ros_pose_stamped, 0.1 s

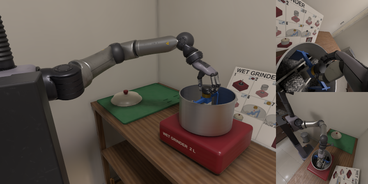R -1 -662 253, 0 0 -100, -86 -50 0, 30, tips 7 19 104, 20 60 105, 4 63 106, -11 54 102. Base. Camera -568 -209 532, 89 -27 -38, -31 -95 -6
pose: {position: {x: -0.0009, y: -0.6616, z: 0.2528}, orientation: {x: -0.867, y: 0.498, z: 0.002, w: 0.001}}
gripper: {position: 0.0300}
thumb: {thumb_x: 0.0068, thumb_y: 0.0189, thumb_z: 0.1041}
index: {index_x: 0.0199, index_y: 0.0596, index_z: 0.1054}
middle: {middle_x: 0.0039, middle_y: 0.0633, middle_z: 0.1059}
ring: {ring_x: -0.0109, ring_y: 0.0541, ring_z: 0.1018}
base: {forward: 0.0000, left: 0.0000, turn_left: 0.000}

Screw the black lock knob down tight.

pose: {position: {x: -0.0027, y: -0.6599, z: 0.2538}, orientation: {x: -0.808, y: 0.589, z: 0.002, w: 0.002}}
gripper: {position: 0.0152}
thumb: {thumb_x: 0.0188, thumb_y: 0.0449, thumb_z: 0.0961}
index: {index_x: 0.0169, index_y: 0.0456, index_z: 0.1014}
middle: {middle_x: 0.0040, middle_y: 0.0494, middle_z: 0.1019}
ring: {ring_x: -0.0098, ring_y: 0.0513, ring_z: 0.1009}
base: {forward: -0.0001, left: 0.0002, turn_left: 0.000}
